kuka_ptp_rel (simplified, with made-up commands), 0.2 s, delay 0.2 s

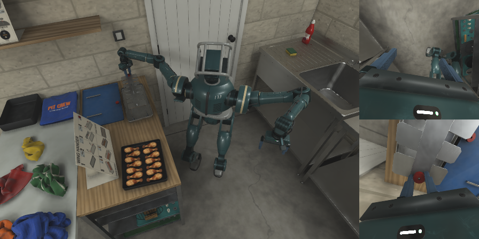R joints 78 138 -75 54 -86 100 -151, -138 -747 980, 1 0 -100, 94 -35 1, 27. L joints -1 111 16 110 115 -95 24, 351 411 1026, 0 0 -100, 0 -100 0, 110. Torso joints 306. Base. Camera 1111 195 1998, -63 -26 -73, -32 95 -6

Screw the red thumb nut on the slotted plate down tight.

R: PTP_REL {A1 -0.68, A2 0.41, A3 -0.70, A4 0.49, A5 1.09, A6 -0.91, A7 23.74}
R: GRIP(15.1)
